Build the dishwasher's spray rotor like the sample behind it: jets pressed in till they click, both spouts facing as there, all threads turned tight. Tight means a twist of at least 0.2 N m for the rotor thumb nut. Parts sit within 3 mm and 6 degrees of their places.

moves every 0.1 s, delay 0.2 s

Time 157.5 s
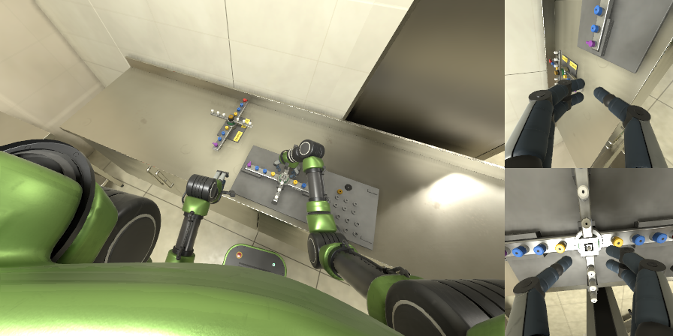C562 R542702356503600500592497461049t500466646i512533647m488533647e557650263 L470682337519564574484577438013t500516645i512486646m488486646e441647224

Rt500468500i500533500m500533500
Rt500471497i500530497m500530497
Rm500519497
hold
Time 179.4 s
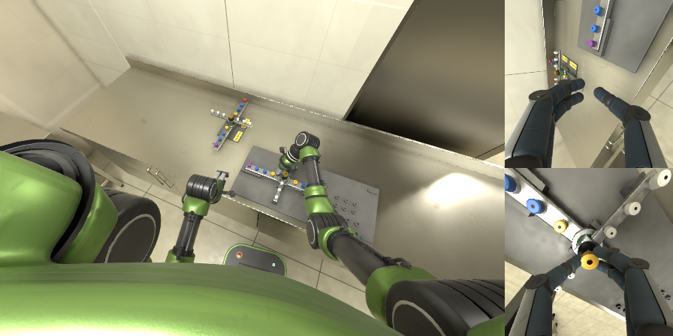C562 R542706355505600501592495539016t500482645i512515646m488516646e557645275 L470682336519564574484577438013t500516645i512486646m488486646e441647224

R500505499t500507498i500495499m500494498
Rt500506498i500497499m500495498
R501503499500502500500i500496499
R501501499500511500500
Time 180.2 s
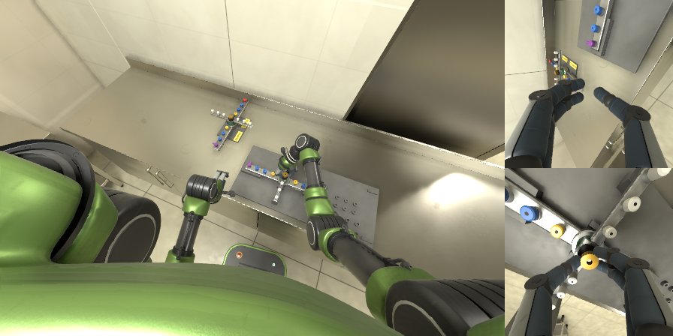C562 R543709356506600500597494526017t500481645i512515647m488516646e557646274 L470682336519564574484577438013t500516645i512486646m488486646e441647224

R501501498500551501500
R501500498501551501500
R501500498501549500500i500494498m500493498
R501500498501543500500
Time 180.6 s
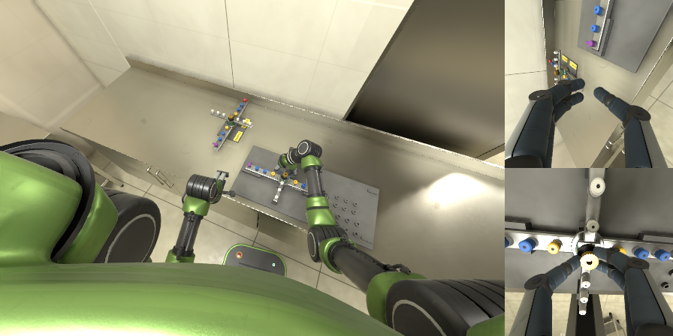C562 R543709356505600497596495472017t500482645i512515646m488516646e557649267 L470682337519564574484577438013t500516645i512486646m488486646e441647224

R501500498501535500500
R500500498500522500500
R500500498500511500500
hold
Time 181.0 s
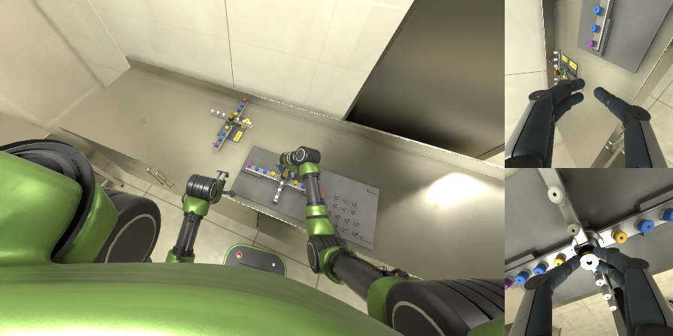C562 R543709356503600496575495434017t500481645i512514646m488516646e557651260 L470682337519564574484577438013t500516645i512486646m488486646e441647224

hold
hold
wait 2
Rt500505498i500497499m500496499 L509502497500504500500
Rt500501500i500499500m500499500 L518504496500509500500
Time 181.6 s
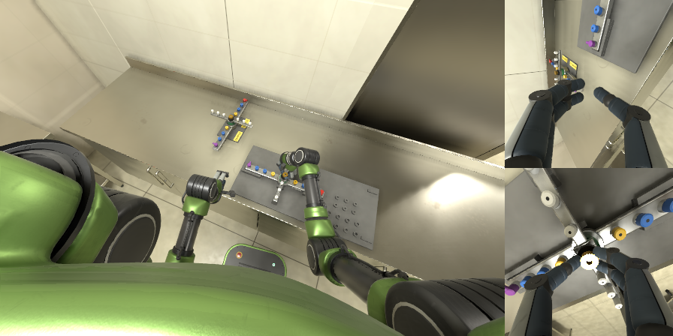C562 R543709356503600496568495427017t500481645i512514646m488516646e556651259 L470682337519564574484577438013t500516645i512486646m488486646e441647224

R500499498t500499500i500502500m500502500 L530509494501515500500
R500499498500496500500t500498500i500503500m500503500 L538512493501519499500
R500499498500478500500t500497500i500504500m500504500 L543518491501522499500
R499499498500456500500t500497500 L546522491501523499500
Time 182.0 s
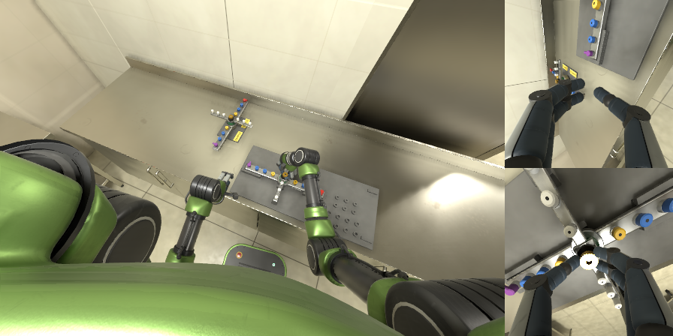C562 R543708356503600496568495427019t500480645i512515647m488517647e556652259 L475683336525564573479577439013t500516645i512486646m488486646e439647225

R499499498501439500500 L547529491501524499500
R498499499501432500500t500504500i500496500m500496500 L547535491501524499500
R499499499501430501500i500495500m500495500 L547541492501524499500
R499500499500433501500t500504500i500495500m500495500 L546546491501523499500
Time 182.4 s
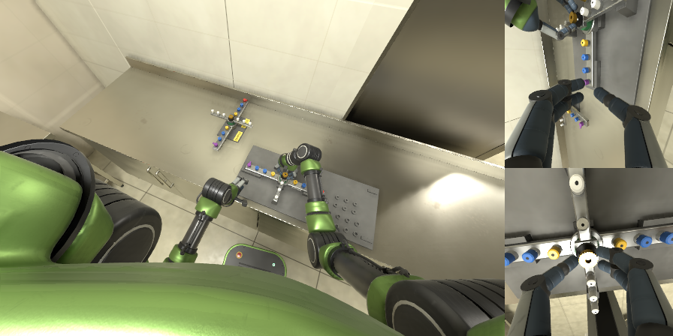C562 R543709355505600498594494467026t500476645i512519647m488520647e557650263 L492692333545563563464578449013t500516645i512486646m488486646e435648229

R499500499499451501500t500499500i500500499m500495500 L542547492501522499500
Rt500499500i500500499m500495500 L538545492501520499500
Rt500504499i500495498m500498499 L531538494500516500500
R499499499500500500500t500512496i500489497m500492497 L525530494500512500500
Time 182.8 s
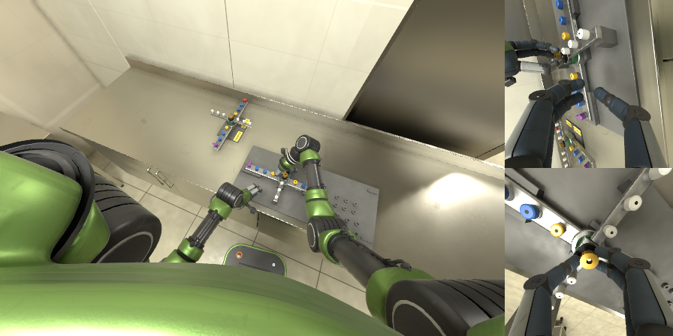C562 R542709355505600502594495535020t500479645i512517647m488515647e557646273 L507707330561562550452579461013t500516645i512486646m488486646e435650236

R499499499500515500500t500518493i500484494m500487494 L518520495500508500500
R499499500500531500500t500518493i500483494m500486494 L515512494
R499499500500547500500t500517493m500486494 L512507494
R500499500501557500500 L510504494
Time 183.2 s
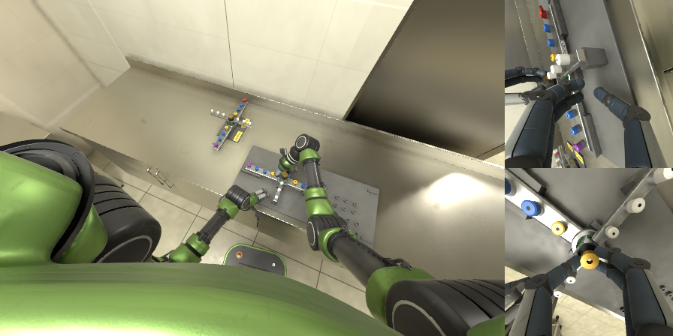C562 R542709355504600502593495536016t500482645i512516647m488514646e557646274 L515716329567562542448579467013t500516645i512486646m488486647e437652242

R500499500501565500500 L508502495
R500499500501570500500 L506502496
R500499500501571500500 L505501498
R500499500502568500500 L503501498
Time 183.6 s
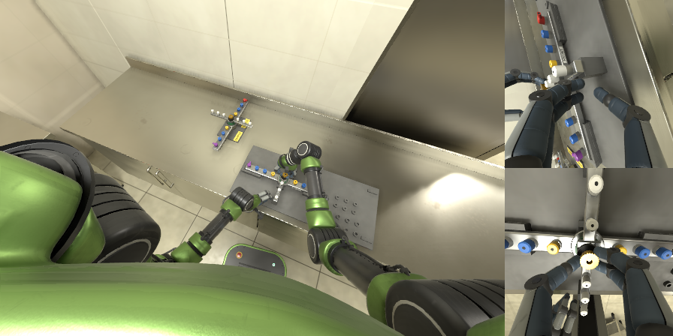C562 R542709355505600498594494468016t500482645i512515646m488514646e557649266 L519718327567562541447579468013t500516645i512486646m488486647e437653244

R501499500502558500500
R501498500502547500500t500513495i500488496m500489496 L501500498
R500498500501530500500t500504499i500496499m500496499
Rt500499500i500501500m500501500
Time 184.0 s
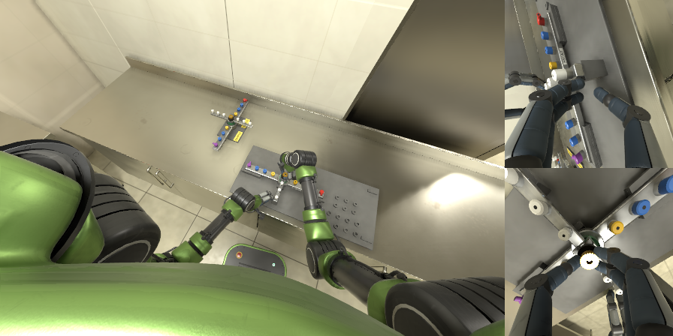C562 R542709355503600495547495412016t500482645i512515647m488514646e556652257 L520719326567562541447579468013t500516645i512486646m488486646e437653245

R500498500t500498500i500502500m500502500
R500498499501498500500t500497500i500503500m500503500
R500499498500478500500t500496500i500503500m500503500
R500499497500457500500t500498500i500502499m500502499
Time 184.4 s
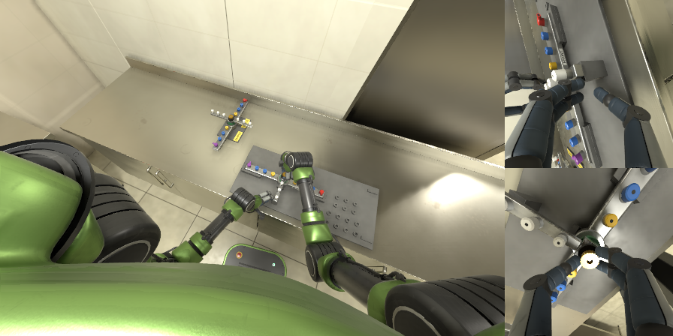C562 R542709356502600496529495405021t500480645i512518647m488517647e555652255 L520719327567562541447579468013t500516645i512486646m488486646e437653245

R499500497500439500500t500501500i500503499m500504499
R499499498500431500500t500501500
R499499499500427500500t500499500i500502500m500503500
R499499499500427501500i500497500m500498500
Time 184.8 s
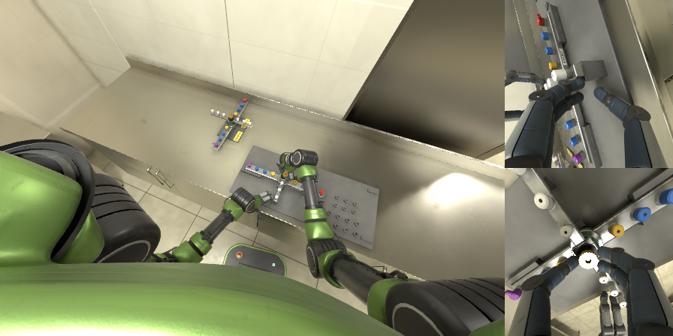C562 R542709355504600497570495429026t500478645i512521646m488520646e556652257 L520719327567562541447579468013t500516645i512486646m488486646e437653245

R499499499499427501500i500496500m500496500
R500500499499429501500i500496500
R500499499499448501500t500499500i500496500m500496500
R500499498499470501500i500496500m500496500 L500499499
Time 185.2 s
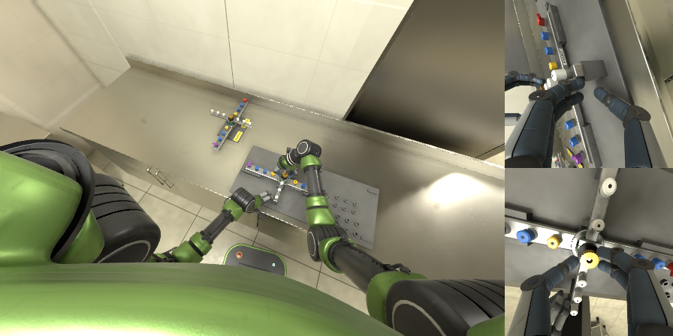C562 R542709355506600501600494504025t500477645i512519646m488519646e557649267 L520719326567562541447579468013t500516645i512486646m488486646e437653245

R499499498i500496500
R499499498499499500500t500501500i500499500m500501500
R499500499500513500500t500507499i500495498m500496499
R500500500500529500500t500513496i500489496m500491497
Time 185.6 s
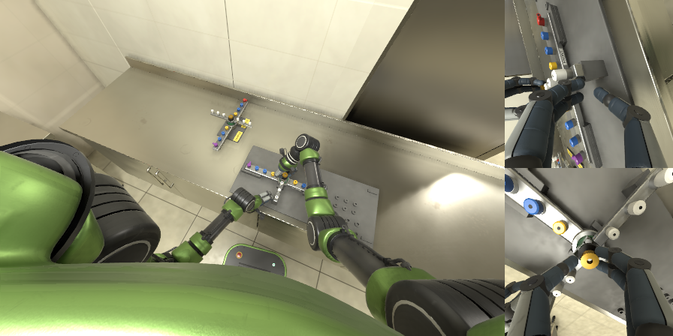C562 R542709355504600502592495539024t500476645i512517647m488517646e557646274 L520719326567562541447579468013t500516645i512486646m488486646e437653245

R500500500500545500500t500517493i500485494m500486495
R500500499500557500500
R500499499500566500500t500515495i500486495m500485495
R500499499501571500500t500514495
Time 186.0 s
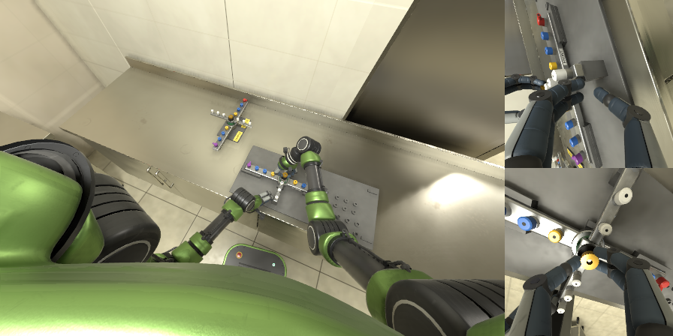C562 R542709355505600500600495507016t500482643i512515646m488515646e557647271 L520719326567562541447579468013t500516645i512486646m488486646e437653245

R500499499501571500500m500486495
R500499500502568500500t500515494
R500499500502559500500
R499499500502549500500t500512495i500490496m500490496
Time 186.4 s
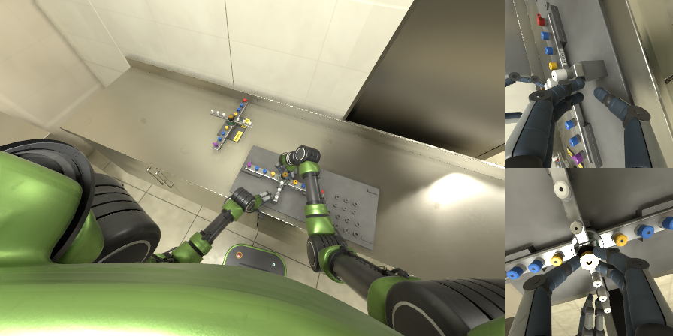C562 R542709355504600496575494434016t500481644i512514646m488514646e556651261 L520719326567562541447579468013t500516645i512486646m488486646e437653245

R499499500502533500500t500505499i500496499m500496499
R499498500t500499500i500501500m500501500
Rt500498500i500502500m500502500
R500498499500499500500t500497500i500502500m500502500
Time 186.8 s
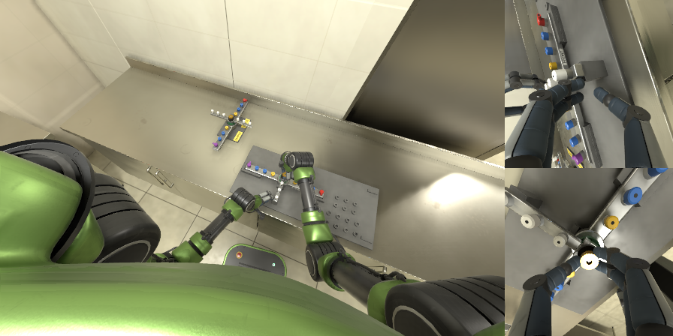C562 R543709356502600495534495406016t500481644i512515646m488515646e555652256 L520719327567562541447579468013t500516645i512486646m488486646e437653245

R500499499500480500500
R500499498500459500500t500499500i500501500m500501500
R499499497500440500500t500502500
R499499498500432500500i500501500m500502500
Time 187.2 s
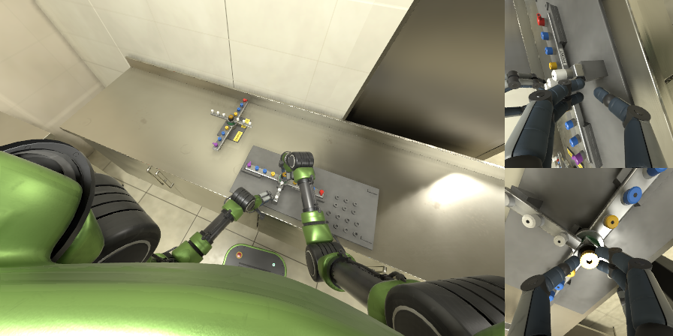C562 R542709355502600496539495408022t500478644i512518647m488518647e555652255 L520719327567562541447579468013t500516645i512486646m488486646e437653245

R499499498500428500500
R499499499500427501500t500497501i500497500m500497500
R499499499500427501500i500495500m500495500
R500500499499428501500i500495500m500495500
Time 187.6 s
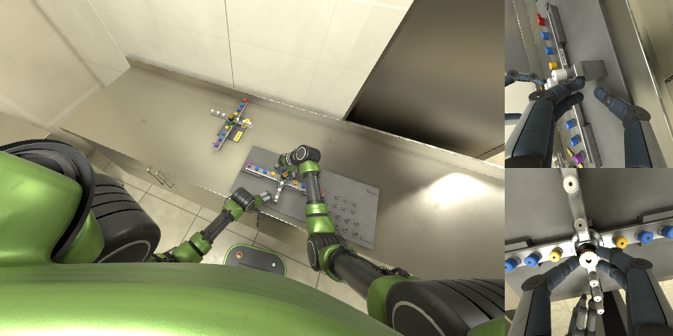C562 R542709355506600498592494461023t500479644i512518647m488519647e557651261 L520719327567562541447579468013t500516645i512486646m488486646e437653245

R499500499499446501500i500500499m500495500
R499499499499468501500t500502499i500496498m500498499
Rt500510497i500491497m500493497
R499499499499498500500t500516494i500485494m500487494
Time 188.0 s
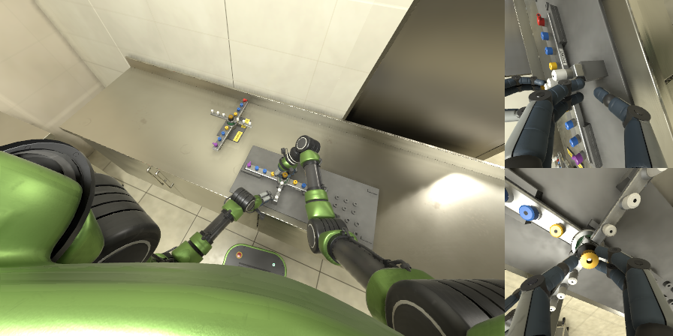C562 R542709355504600502594495533023t500476645i512518647m488515647e557646272 L520719326567562541447579468013t500516645i512486646m488486646e437653245

R499499500500512499500t500516494i500484494m500486494
R499499500500527499500i500483494
R500499500500544499500
R500499500500556500500i500485494m500486495
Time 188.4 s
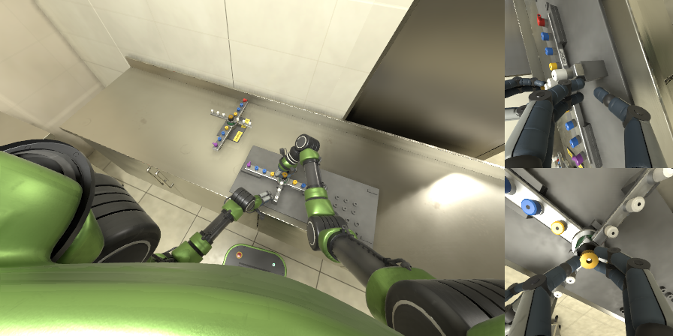C562 R542709355504600502593496537016t500481643i512516646m488513646e557646274 L520719326567562541447579468013t500516645i512486646m488486646e437653245

R500499500501565500500
R500499501501570500500
R501499501501571500500
R501499501502568500500
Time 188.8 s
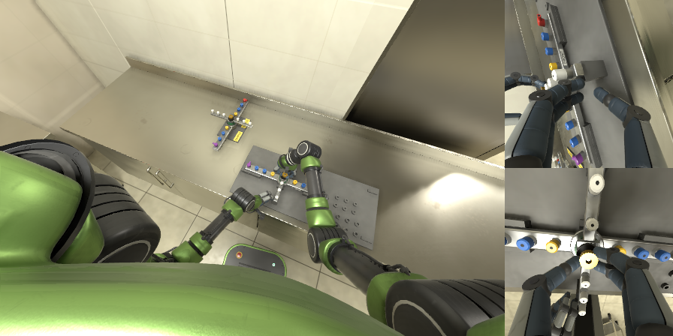C562 R542709355505600498598495481016t500481643i512515646m488513646e557649266 L520719326567562541447579468013t500516645i512486646m488486646e437653245

R501499501502560500500
R500499500502550500500
R500499500502534500500
hold
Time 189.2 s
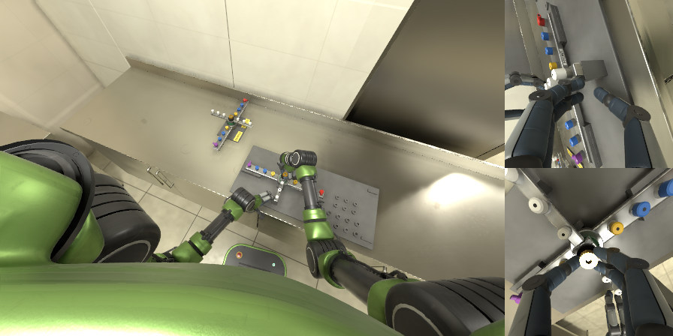C562 R543709356503600495550495413016t500481643i512515646m488513646e556652257 L520719327567562541447579468013t500516645i512486646m488486646e437653245

hold
hold
hold
hold
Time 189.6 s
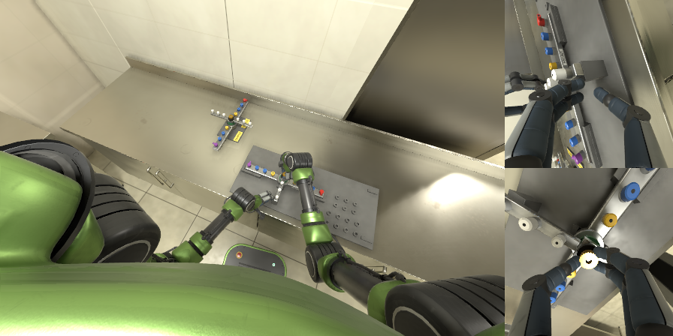C562 R542709356502600496529496404016t500481643i512515646m488513646e555652255 L520719327567562541447579468013t500516645i512486646m488486646e437653245

hold
hold
L500499498
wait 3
R501498500t500513496i500487495m500489495
Rt500505498i500495498m500495498 L499500500
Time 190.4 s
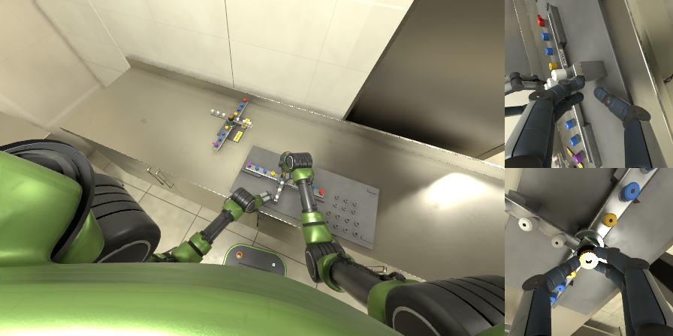C562 R542709356502600496529496404016t500481643i512515646m488513646e555652255 L520719326567562541447579468013t500516645i512486646m488486646e437653245

Rt500499500i500501500m500501500
R500498499500496500500t500498500i500502500m500502500
R500498499499477500500t500497500i500502500m500502500 L499499500
R500499498499455500500i500502500m500502500
R499500498499438500500t500498500
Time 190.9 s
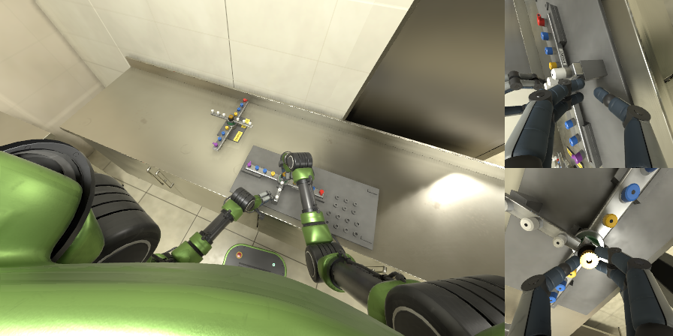C562 R542709356502600497531496405020t500479644i512517647m488516647e555652255 L520719327567562541447579468013t500516645i512486646m488486646e437653245

R499500498500431501500
R498499498500429501500i500503499m500503499
R499499499500428501500t500501502i500495500m500495500
R499499499499428501500i500495500m500495500
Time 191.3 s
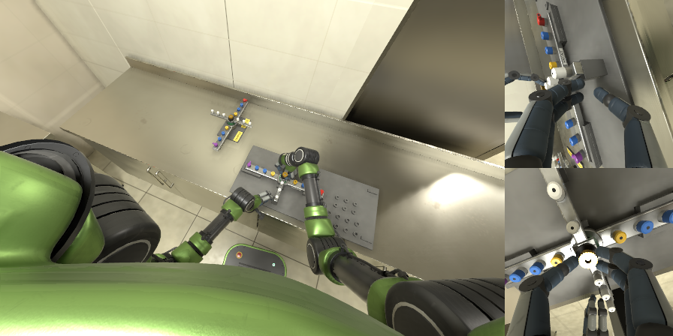C562 R542709355505600498583494445024t500477644i512519647m488517647e556651259 L520719327567562541447579468013t500516645i512486646m488486646e437653245

R499500499499432501500t500502501m500496500
R499499499499451501500t500505500i500500499m500499500
R499499499499473501500t500505500i500500499m500501500
Rt500505500
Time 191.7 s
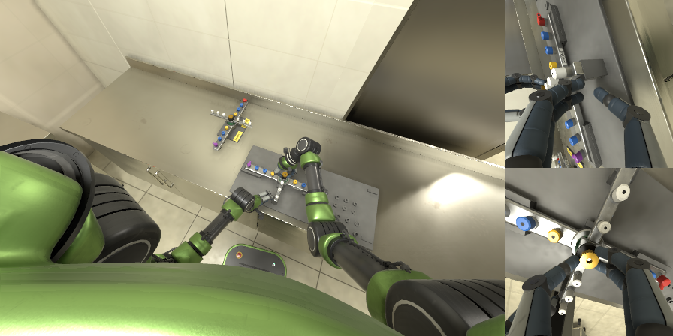C562 R542709355505600502599494513021t500478646i512517647m488514647e557647270 L520719327567562541447579468013t500516645i512486646m488486646e437653245

R499499500499500500500t500503499i500496499m500496499
R499500500500514499500t500509496i500489497m500489496
R500500500500530499500t500515493i500484495m500484494 L500500499
R499500501500546500500t500517492i500484494m500483493
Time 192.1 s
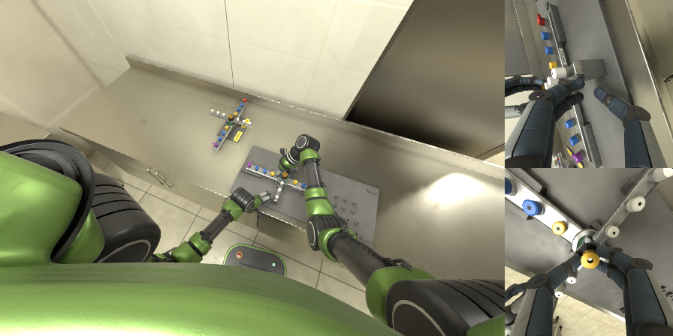C562 R542709355504600502594496535018t500482646i512518647m488515647e557646274 L520719327567562541447579468013t500516645i512486646m488486646e437653245

R500499501500557500500
R500499501501565500500t500511496i500490496m500489496
R500499501501569500500t500512496i500489496
R500499501502569500500
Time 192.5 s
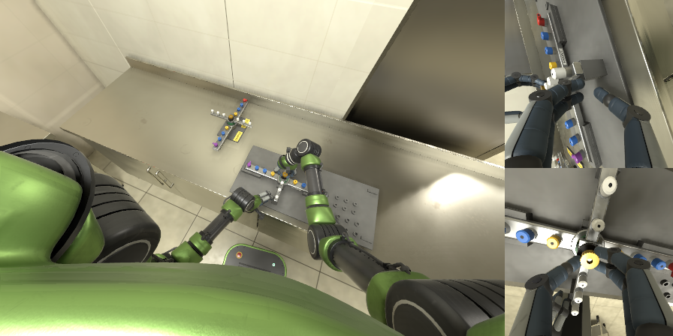C562 R542709355505600499599495484015t500482644i512516646m488513646e557648268 L520719327567562541447579468013t500516645i512486646m488486646e437653245

R501499501502565501500t500514495i500488496m500487495
R501499501502557500500t500516493i500487495m500486494
R501499501502546501500t500513495i500489496m500489496
R501498500501530500500t500504499i500496499m500496499
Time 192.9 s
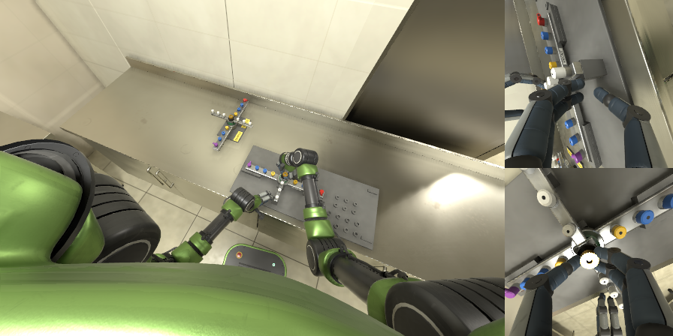C562 R542709356504600496566494425015t500482645i512516646m488513646e556652259 L520719327567562541447579468013t500516645i512486646m488486646e437653245

Rt500499500i500501500m500501500
Rt500498500i500502500m500502500
R500499499500497500500t500497500i500503500m500503500
R500499498500477499500t500496500i500504499m500503499
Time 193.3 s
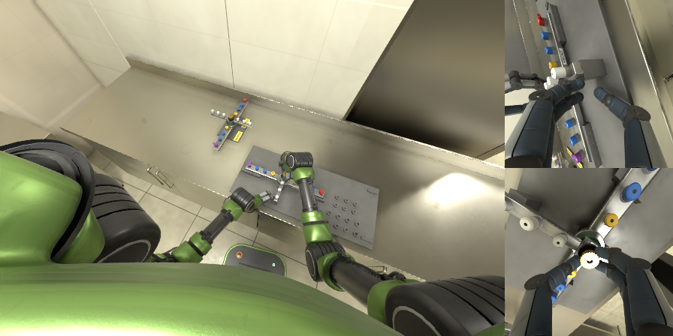C562 R542709356501600496529496404019t500481645i512518647m488515647e555652256 L520719327567562541447579468013t500516645i512486646m488486646e437653245

R500499497499455499500t500497500
R499499497499438500500t500499500i500502500m500502499
R499499497500431501500m500504500
R499500498500428501500i500501500
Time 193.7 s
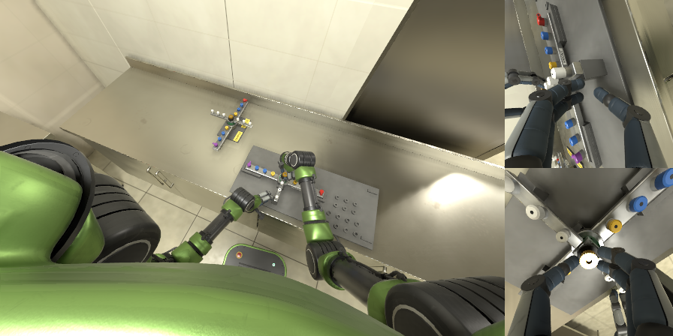C562 R542709356504600496555495417026t500477645i512521646m488519646e556652256 L520719327567562541447579468013t500516645i512486646m488486646e437653245

R499499499500428501500t500503500i500496500m500496500
R499500499499428501500t500504500i500495500m500496500
R499500499499432501500m500496500
R499500498499451501500t500504500i500495500m500496500
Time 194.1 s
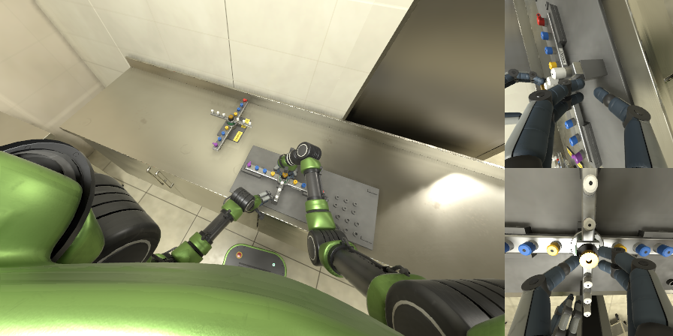C562 R542709355506600500596494473026t500478645i512521646m488521646e557650264 L520719327567562541447579468013t500516645i512486646m488486647e437653245

R499499498499473501500t500499500i500495500m500496500
Rt500499500i500499500m500499500
R500499499499500500500t500507498i500494498m500495498
R499499499500514500500t500515495i500489496m500490496
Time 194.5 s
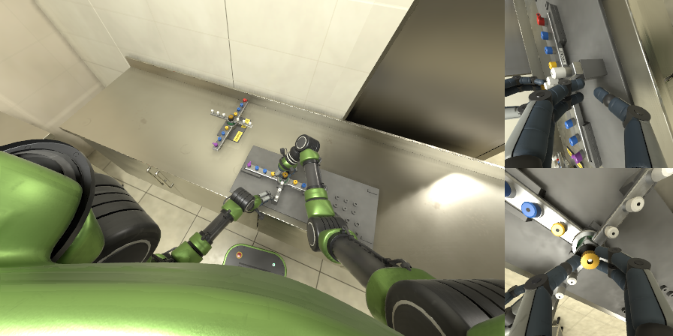C562 R542709355504600502593495535020t500480645i512517647m488517647e557646273 L520719326567562541447579468013t500516645i512486646m488486646e437653244

R499500500500530500500t500519492i500485494m500486494
R499500500500546500500t500517493
R500499500500557500500t500517493i500484494m500485495
R501499500501564500500
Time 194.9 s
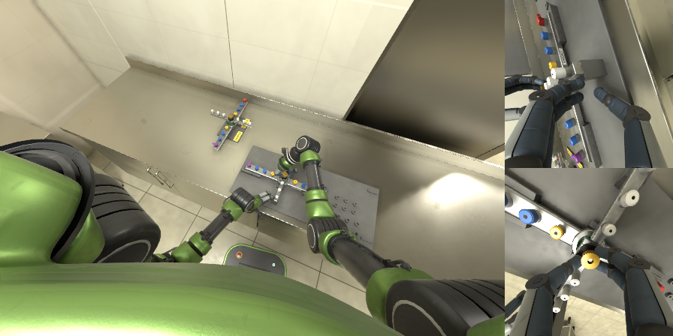C562 R542709355505600501598495517015t500483644i512516647m488515646e557647272 L520719326567562541447579468013t500516645i512486646m488486646e437653245

R501499500501568500500
R501499500501569500500
R501499500501566500500
R501499500502557500500
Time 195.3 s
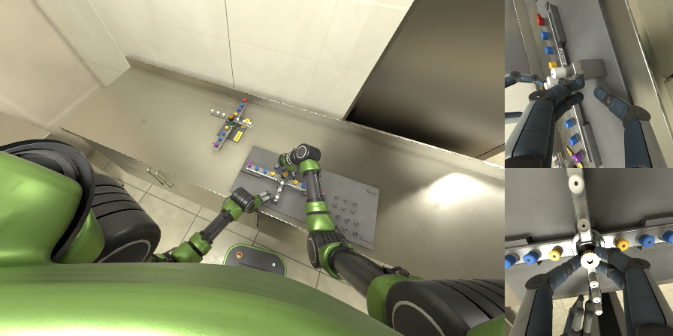C562 R542709356505600497585495448015t500483644i512516647m488514646e557650263 L520719327567562541447579468013t500516645i512486646m488486646e437653245

R501499500502546500500t500513495i500488496m500490496
R501499499502530500500t500504499i500496499m500496499
R501498499t500499500i500501500m500501500
Rt500498500i500502500m500502500
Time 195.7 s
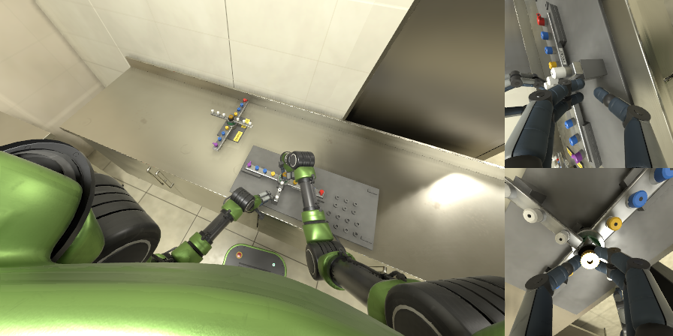C562 R542709356502600496537495407016t500483645i512516647m488515646e556652256 L520719327567562541447579468013t500516645i512486646m488486646e437653245

R500499499500497499500t500497500i500503500m500503500
R500499498499477499500t500497500i500504500m500504500
R499499497499455499500
R499499497500438500500t500499500i500503500m500504500
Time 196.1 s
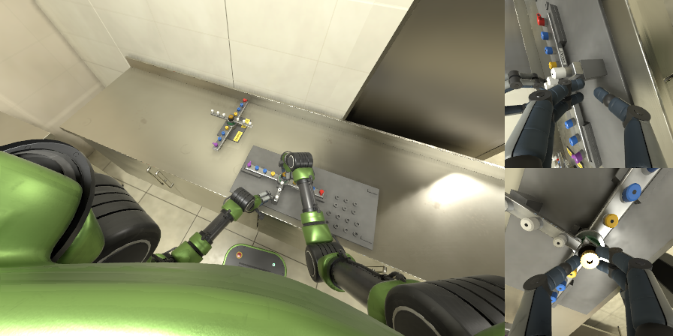C562 R542709356502600496531496405022t500479645i512519647m488518647e555652255 L520719327567562541447579468013t500516645i512486646m488486647e437653245

R499499498500431501500
R499499499500429501500
R499499500500428501500t500503501i500495500m500495500
R499499499499428501500t500504501i500494500
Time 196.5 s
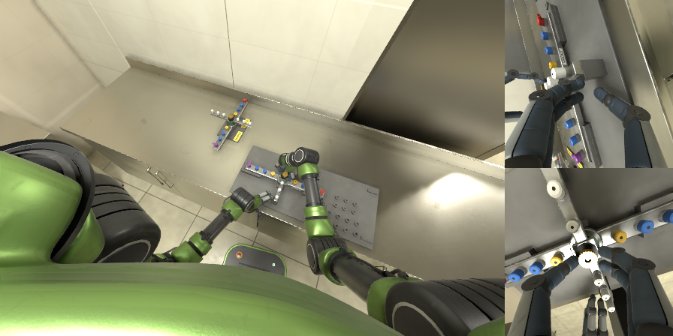C562 R542709355505600498584494445027t500478645i512522647m488522647e556651259 L520719327567562541447579468013t500516645i512486646m488486647e437653245

R500500499499432501500t500505500i500494500m500494500
R500499499499451501500t500506500i500494500m500494500
Rt500501499i500499499m500494499
Rt500508497i500493497m500495498
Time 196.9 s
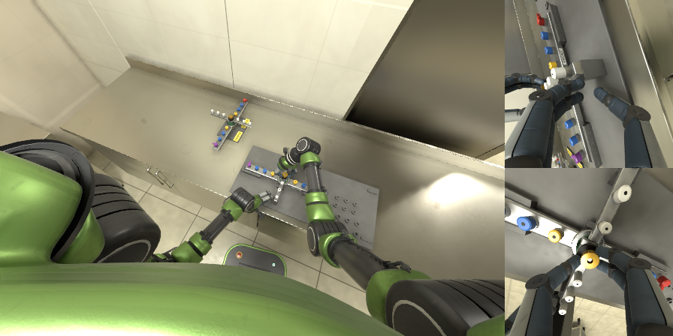C562 R542709355505600502597495522020t500481646i512518648m488517647e557647270 L520719326567562541447579468013t500516645i512486646m488486646e437653245

R499500499500500500500t500514494i500489495m500491496
R499499499500514500500t500515494i500488496m500490496
R499499500500530500500m500490496
R500499500500546500500t500513495i500488496
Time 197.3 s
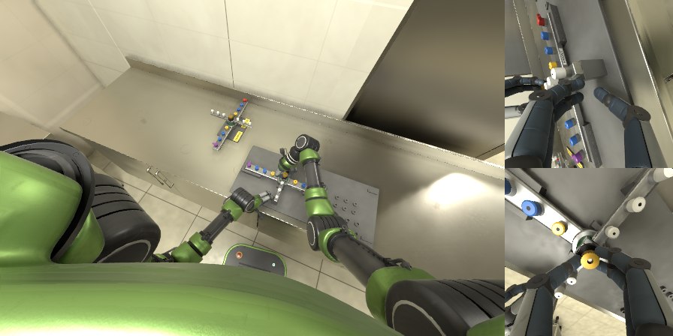C562 R542709355504600502594495535016t500483645i512517647m488515647e557646274 L520719326567562541447579468013t500516645i512486646m488486646e437653245

R500499500500556500500
R501499500501564500500
R501499500501569500500
R501499500501569500500t500515494i500487495m500489496
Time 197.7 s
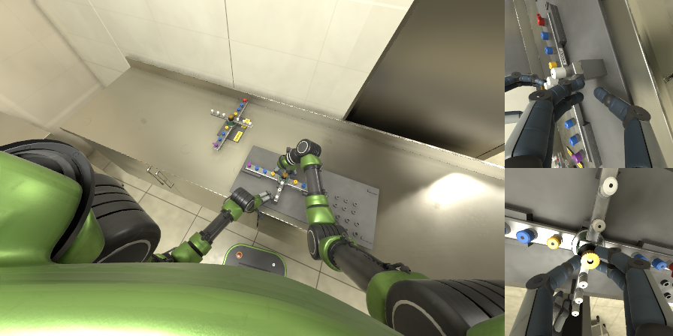C562 R542709355505600499599495484016t500483645i512517647m488515646e557648268 L520719326567562541447579468013t500516645i512486646m488486646e437653245

R501499500502566500500t500517493i500486495m500488495
R501499500502557500500t500519492i500484494m500486494
R501499500502546500500
R501499499502530500500
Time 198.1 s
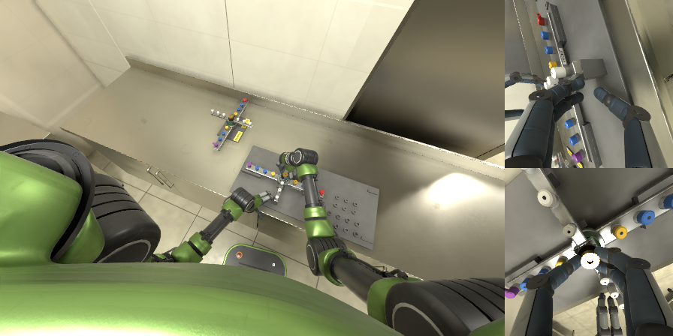C562 R542709356503600496559494420016t500483645i512516647m488515646e556652258 L520719326567562541447579468013t500516645i512486646m488486646e437653245

R500499499501515500500t500516494i500487495m500489496
Rt500514495i500488496m500490497
Rt500513495i500489496m500491497
hold
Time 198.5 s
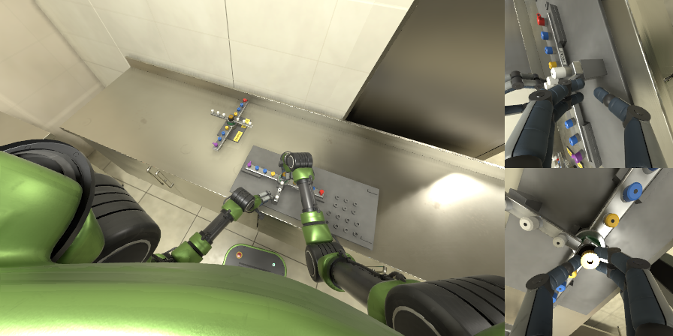C562 R542709356502600496530496405015t500483645i512516647m488515646e555652255 L520719327567562541447579468013t500516645i512486646m488486646e437653245

hold
R501498499t500507498i500494498m500495498
Rt500501500i500499500m500499500
Rt500499500i500501500m500501500
R500498499500497500500t500498500i500503500m500503500
R500499498500478500500t500497500i500504500m500504500
R500499497500456500500t500496500i500505500m500506500
R499499497500439500500t500496500
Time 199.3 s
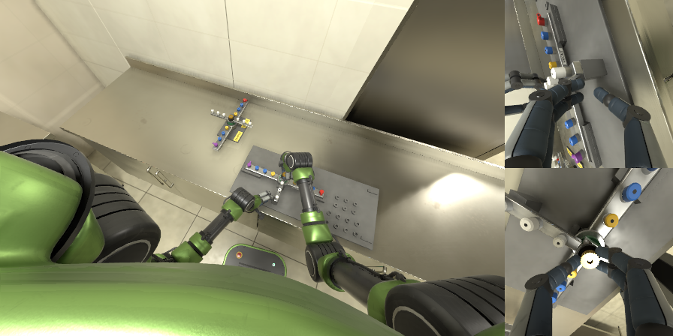C562 R542709356502600496530496405020t500480646i512518647m488517647e555652255 L520719327567562541447579468013t500516645i512486646m488486646e437653245

R499499498500432500500t500498500
R499499499500429500500m500501500
R499499499500429501500t500505500i500494500m500495500
R499499499499429501500t500506500
